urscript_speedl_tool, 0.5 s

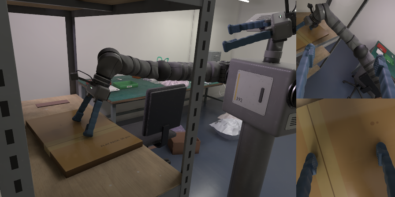R -221 333 683, -36 90 -24, -55 0 84, 124. L 262 3 694, -83 29 48, 36 -38 85, 124. Camera 370, 2 31 95, 100 -5 0

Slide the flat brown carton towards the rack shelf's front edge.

speedl(in_tool([-0.002, 0.087, -0.001, -0.06, 0.00, 0.13]), a=5) # right
rq_move(0) # right
speedl(in_tool([0.000, 0.000, 0.000, 0.00, 0.00, 0.00]), a=5) # left
rq_move(0) # left
